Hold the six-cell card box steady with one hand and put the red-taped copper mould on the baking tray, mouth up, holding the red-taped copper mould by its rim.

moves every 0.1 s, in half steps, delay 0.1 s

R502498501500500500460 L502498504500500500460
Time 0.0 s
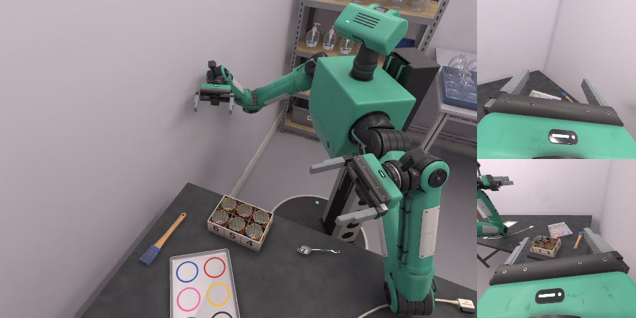C543 R481644467498507400400496502110e522703577 L545608348403506475474488596110e618691334

R502502497501500498460 L493504507498504496460
R502508490503502495460 L482512515493510490460
R502516480506504492460 L468522524490514483460
R502522472507504490460 L458530532488518479460
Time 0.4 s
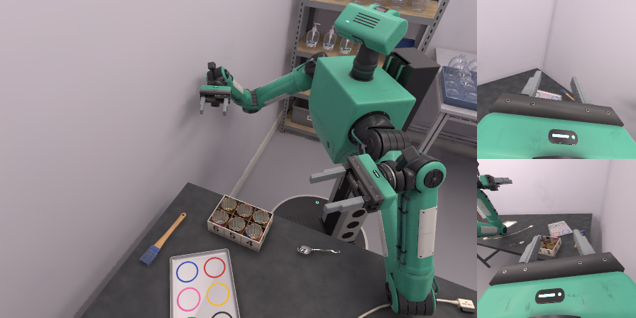C543 R481645465497509400400498503058e522703577 L542610350403511479479493597051e618690334

R500524468508504489474 L456534535485522477476
R500524468508504489500 L455538537486524475500
R502524470508504489500 L456538538486522475500
R502524470508504489500 L459538537485522477500
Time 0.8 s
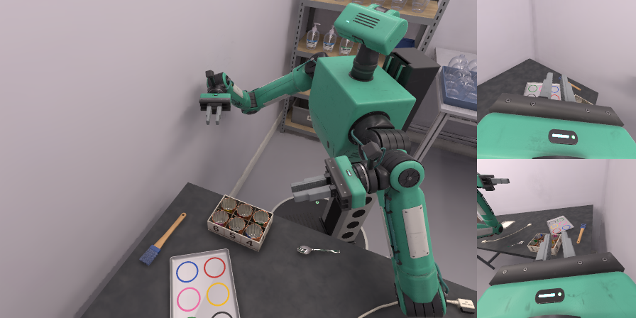C543 R481651458495516401400507506022e520702574 L532619357404527493494506600017e621684331

R502524470508504489500 L462538537485524477500
R503526468508504489500 L463540538486524475500
R503524468508506489500 L465544539484522474500
R502522470508506489500 L467544540483522476500
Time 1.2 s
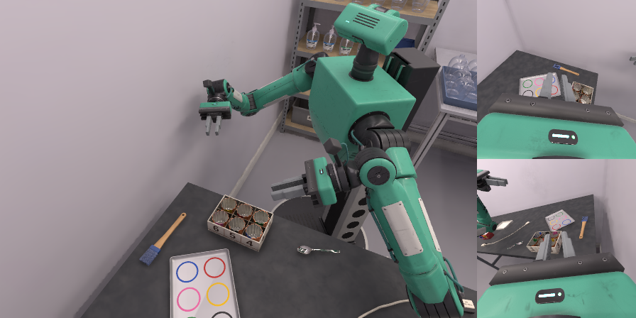C543 R481657450494522403402515510022e518702570 L523628365411545505514517598017e623674326

R502524470508504489500 L470542542485522477500
R502524470508504489500 L473544542486522475500
R502524470508504489500 L476546542486522475500
R504524471508504489500 L478546541485524477500
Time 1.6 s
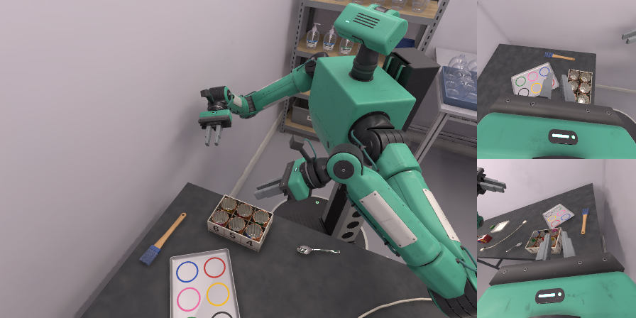C543 R481662443492529405404523515022e516702564 L516639373423562513534523591017e625654322

R504524471509504487500 L481546541485522477500e504332505
R504524471508504489500 L483548542486522475500e483330517
R504526471510504490500 L483548542486524475500e460344528
R504526471510506490500 L484548543485524477500e443370533
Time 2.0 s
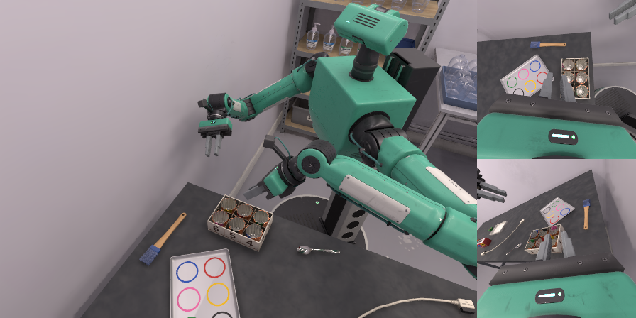C543 R482668436493536407407531519022e515702558 L512651382439577516553525581017e625620322

R506526470508506489500 L487548542485522477500
R505528472508504489500 L488550541486522475500
R508528471508504489500 L488550541486524475500
R507528473508504489500 L488552541486524475500
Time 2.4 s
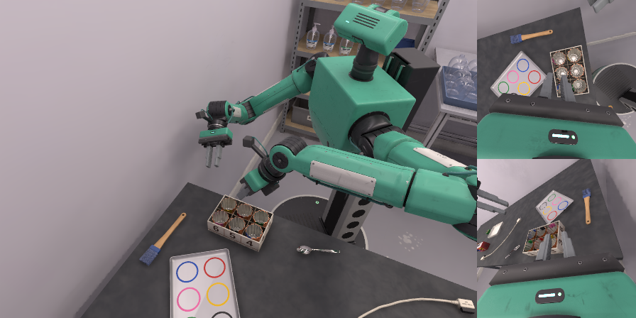C543 R482675429493543410411537525022e514702552 L509663390457589516570522568017e611595330

R510528475508504489500 L489552536486522475500
R509530477508504489500 L491554533486522475500
R511530478508504489500 L494556530485522477500
R515532479508504489500 L495558528486522478500
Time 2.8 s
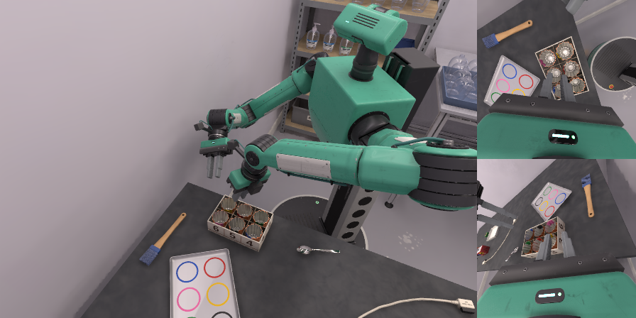C543 R484682423494548413415544530022e514703546 L506675397477597511584514552017e590585339

R514532483508506489500 L497556522487522476500e413512529
R514528488508504489500 L498550516488520479500e422530516
R513524492506502492500e509508484 L500542510490516483500e440530512
R512518494503502495500 L504532505492510487500e456518513
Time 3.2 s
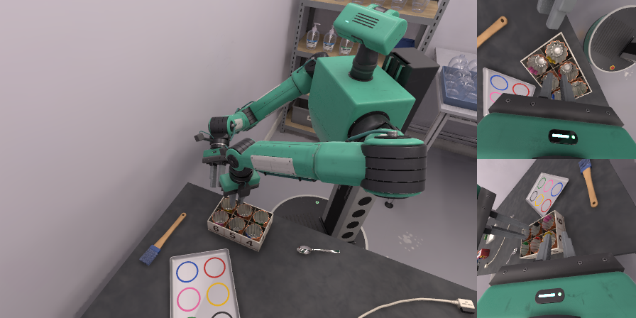C543 R486689419496554416420549535022e515704542 L505687401495600503593503537017e572586346

R508510499502502497500 L505516503495506494500
L503504502
hold
L502498501500500500500
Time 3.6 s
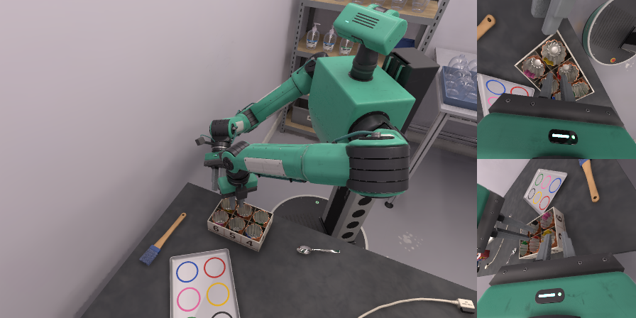C543 R488691418496555417422550537022e516705541 L506691401500600500594500534017e566588348

hold
hold
L502496504
R504496505
L502496504
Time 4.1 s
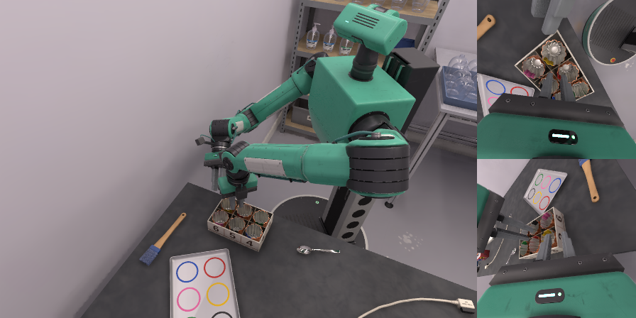C543 R488691418496555417422550537022e516705541 L505691401500600500594500534017e566588348

hold
hold
R503500500
R508512496
R513524492
